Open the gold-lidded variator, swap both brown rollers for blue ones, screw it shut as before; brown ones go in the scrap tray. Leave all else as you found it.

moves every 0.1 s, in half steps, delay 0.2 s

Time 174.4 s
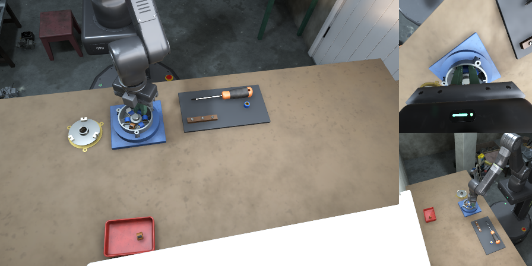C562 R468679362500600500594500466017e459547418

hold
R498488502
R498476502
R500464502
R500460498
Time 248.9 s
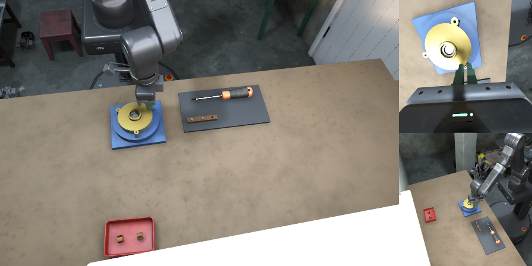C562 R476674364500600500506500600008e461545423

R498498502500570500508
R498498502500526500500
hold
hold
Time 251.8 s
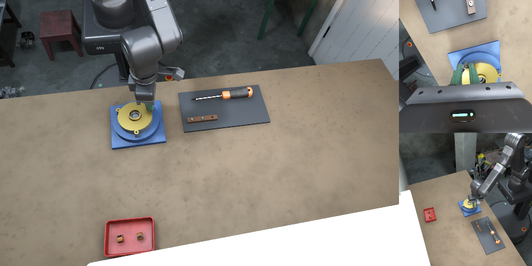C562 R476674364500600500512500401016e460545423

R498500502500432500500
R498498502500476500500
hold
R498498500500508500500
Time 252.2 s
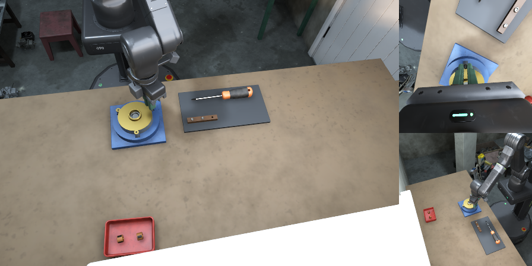C562 R476674364500600500568500426008e461545423

R498498502500548500500
R498498502500590500500
R498498502500610500500
R498498502500614500500
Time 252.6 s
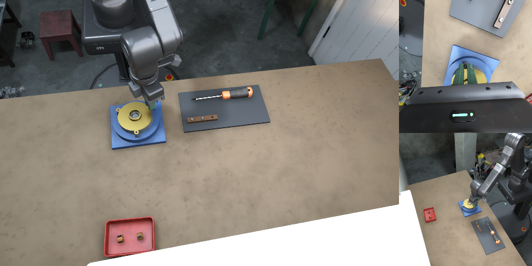C562 R476674364500600500548500412008e461545423

R498498502500616500500
R498498502500616500500
R498498500500614500500
R498498500500614500500
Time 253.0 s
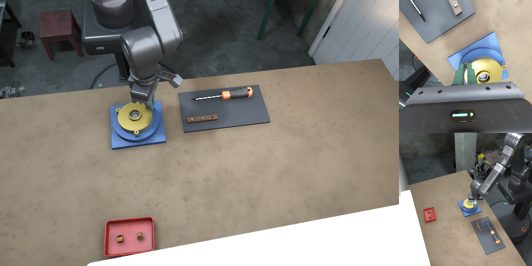C562 R476674364500600500466500406008e461545423

R500498500500616500500
R498498502500616500500
R498498502500614500500
R498498502500614500500
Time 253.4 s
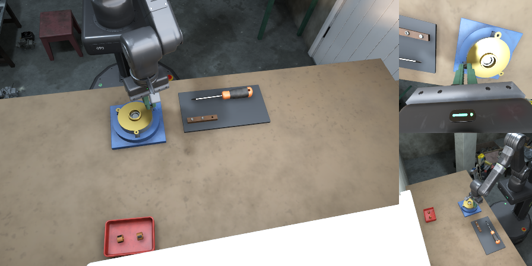C562 R476674364500600500407500464008e461545423

R498498502500616500500
R498498502500616500500
R498498502500616500500
R498498500498616500500
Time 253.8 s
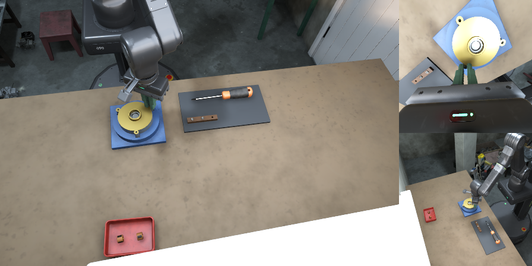C562 R476674364500600500411500546008e461545423

R498498500498616500500
R500498502500616500500
R500498502500616500500
R498498502500616500500
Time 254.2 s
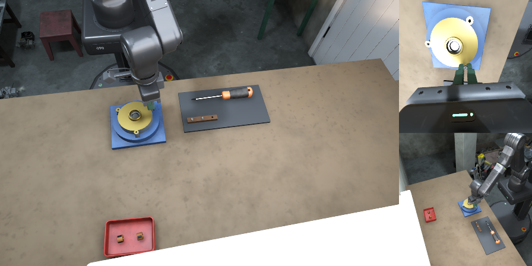C562 R476674364500600500477500597008e461545423

R498498502500616500500
R498498502500608500510
R498498502498568500507
hold
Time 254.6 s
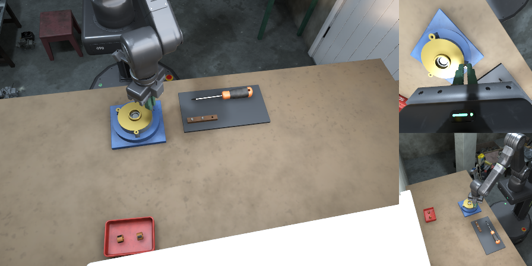C562 R476674364500600501566500576008e461545423

R500498502500504500500
R500500500
hold
hold
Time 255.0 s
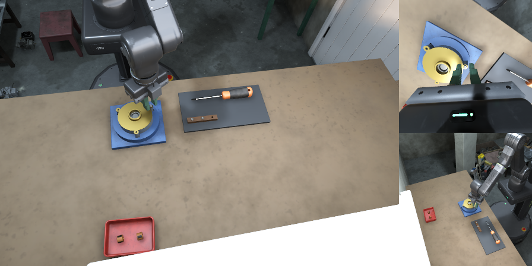C562 R476674364500600500574500568015e461545423

hold
R498498502
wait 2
R498492502
R500486502500494500500
R512480499500462500500
R526480498500426498500
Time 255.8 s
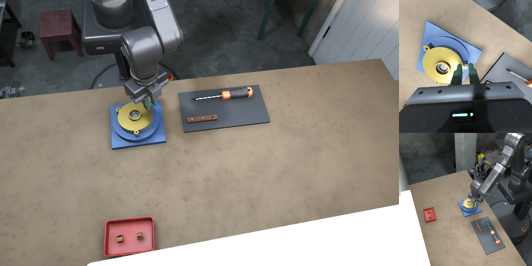C562 R476673364500600500574500568015e460545423

R540486497500402498500
R546494496500394500500
R551500497500392500500
R552502495500392500500
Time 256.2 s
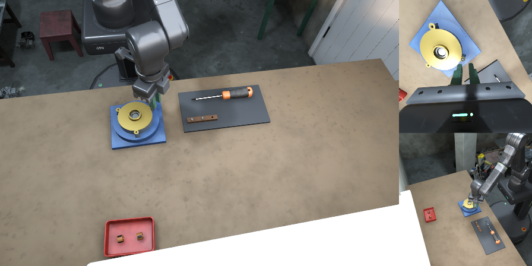C562 R481670363500600500535500594015e462544425

R551506497500390500500
R551508497500390500500
R550508495500392498500
R550510495500392498500
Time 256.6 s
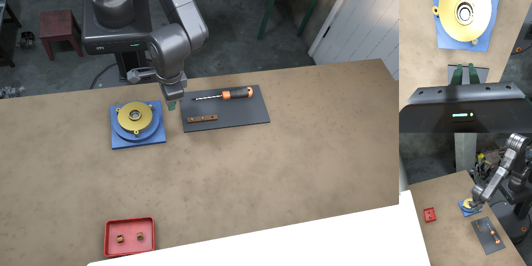C562 R494671362499600500447499585015e469548424

R548512496500390500500
R549514498500390500500
R547518498500392500500
R544520497500394498500
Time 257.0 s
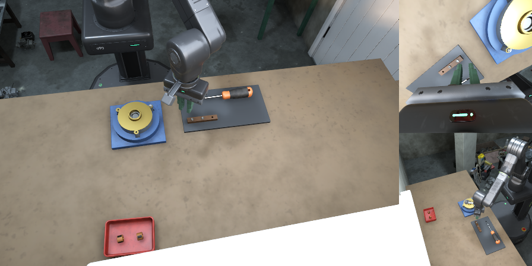C562 R503673361500600500404500529015e474551422

R536520496500406498500
R526518498500422500500
R516514501500446500500
R506510501500466500500
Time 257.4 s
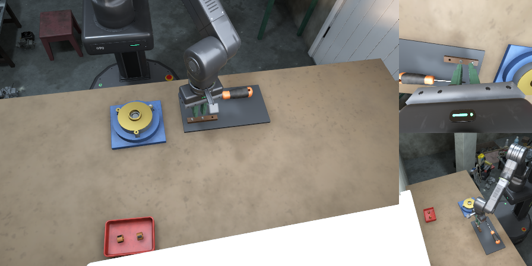C562 R513678360500600500411500455015e480556420

R500504502500484500500
hold
hold
R496498501
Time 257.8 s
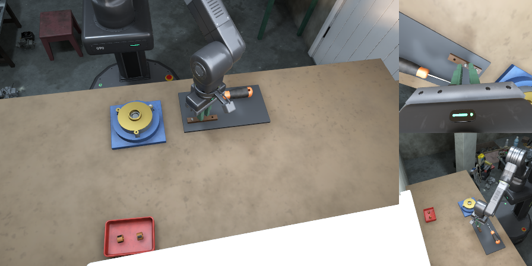C562 R516680360500600500428500431015e483558419

hold
hold
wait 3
R498506500
R500514500
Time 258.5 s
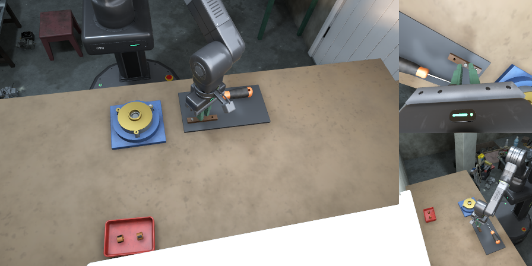C562 R515680360500600500427500431015e483558419

R500514500
R498508500500500498485
hold
R498500502
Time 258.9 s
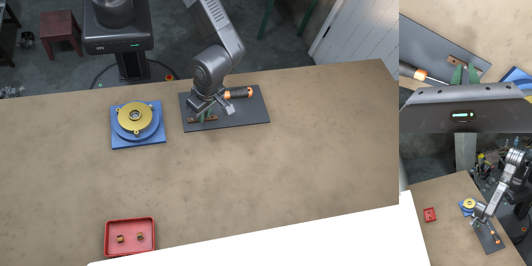C562 R516683360500600500427500431015e484559418

R498500502
hold
hold
hold
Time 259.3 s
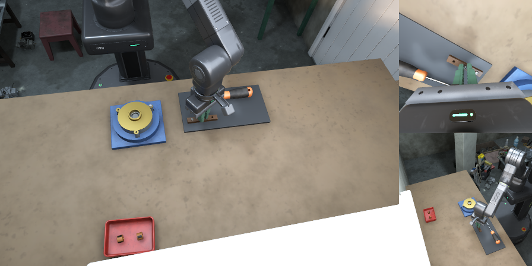C562 R516683360500600500427500431008e484559418

hold
R498480500
R496462499500494500500
R481452496500464500500
R463454490500430500500
R445460481500408500500
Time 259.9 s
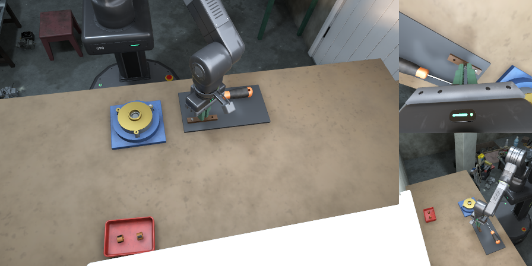C562 R515678360500600500431500428008e481556420

R433466475500398500500
R427474473498394500500
R423476474498392500500
R423480474500392500500
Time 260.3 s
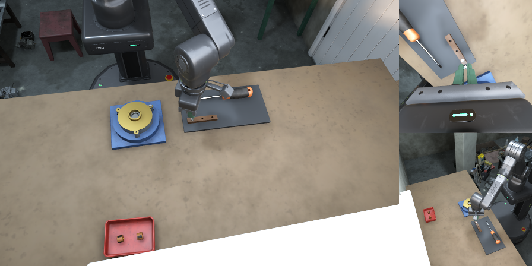C562 R503670355500600501493501400008e472552419

R423484474500394500500
R422488472498394500500
R422492472498392500500
R425496473498396500500
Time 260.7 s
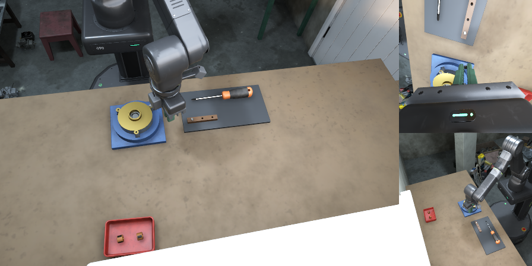C562 R487667349501600500566500425008e464549417

R429502476498404500500
R445508483500420502500
R463512488500440502500
R478512492500460500500
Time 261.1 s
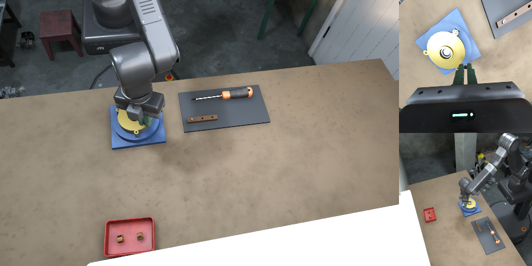C562 R473666344501600500598499482008e458549415

R489510498498476500500
hold
R498500502500496500500
hold
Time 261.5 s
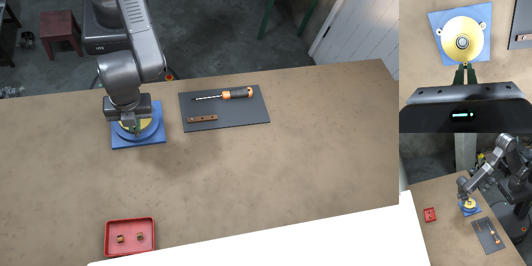C562 R467669341500600500599500515008e457551412

hold
R500498502
hold
hold
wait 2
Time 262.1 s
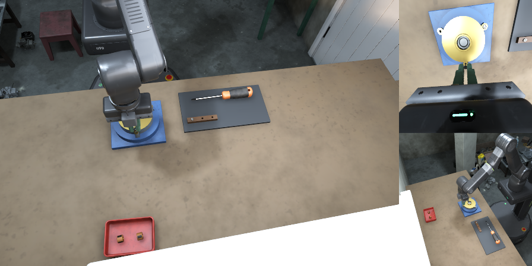C562 R467669342500600500599500517008e457551412

R498502502
R498506502
R498508502
R498510502
R498510502
R498510500
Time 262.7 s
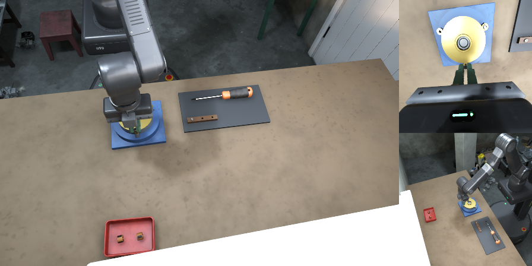C562 R467670342500600500599500517008e457551411

R500508500
R500504502
hold
hold
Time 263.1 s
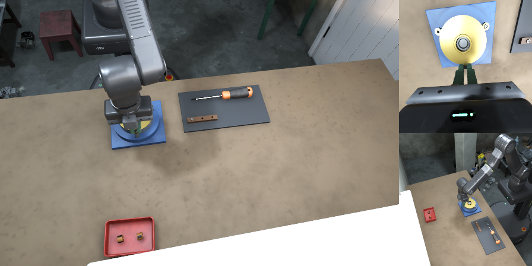C562 R468673342500600500599500517008e457552410

hold
R498500502500550500500
R498500502500600500500
R498500500500620500500
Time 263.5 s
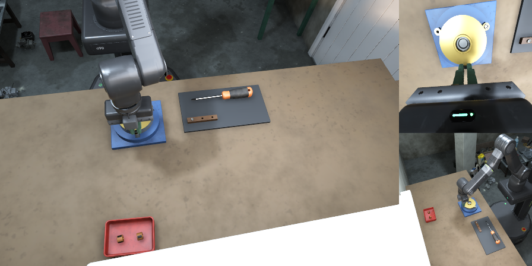C562 R468673342500600500599500516008e457552410

R498500500500620500500
R497500503500620500500
R497500503500620500500
R497500503500622500500
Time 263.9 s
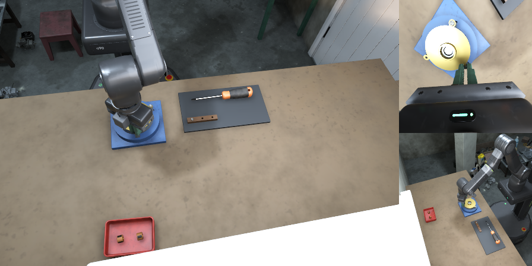C562 R468673342500600500580500440008e457552410

R497500503500622500500
R497500503502620500500
R497500503502620500500
R497500503500620502500
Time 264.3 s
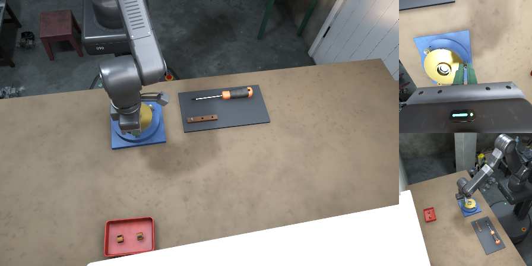C562 R468673342500600499503499400008e457552410

R497500503500620502500
R497500503502622500500
R497500503502622500500
R497500503500620500500
